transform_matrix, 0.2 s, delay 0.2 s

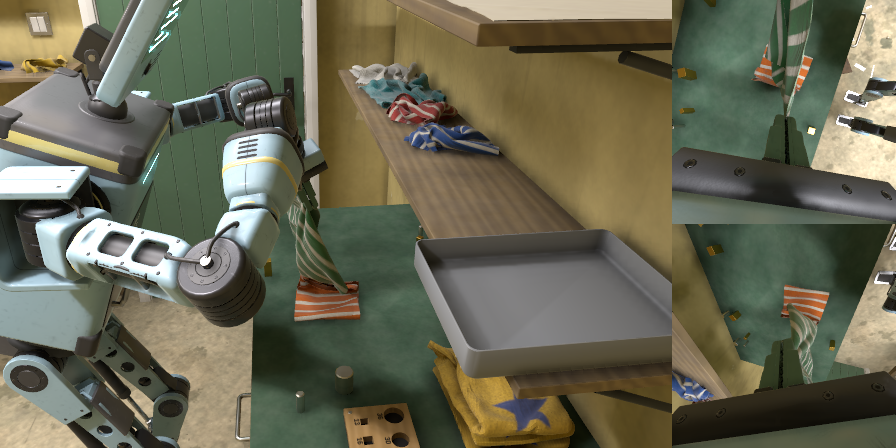R 466 -104 1144, 31 32 -89, -89 -22 -39, 2. L 416 147 1070, 26 -32 -91, -96 -10 -25, 2. Base. Camera 419 -1055 1600, 9 88 -47, 99 -10 0
right matrix: 0.319 -0.894 0.315 0.466 -0.923 -0.216 0.320 -0.104 -0.218 -0.392 -0.894 1.144; gripper: 0.002
left matrix: 0.007 -0.964 0.265 0.416 -0.941 -0.095 -0.324 0.147 0.337 -0.247 -0.908 1.070; gripper: 0.002
base: 0.000 0.000 0.000

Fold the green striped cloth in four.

right matrix: 0.251 -0.907 0.337 0.431 -0.948 -0.159 0.277 -0.129 -0.198 -0.389 -0.900 1.128; gripper: 0.001
left matrix: -0.096 -0.956 0.279 0.411 -0.951 0.005 -0.310 0.129 0.295 -0.295 -0.909 1.074; gripper: 0.001
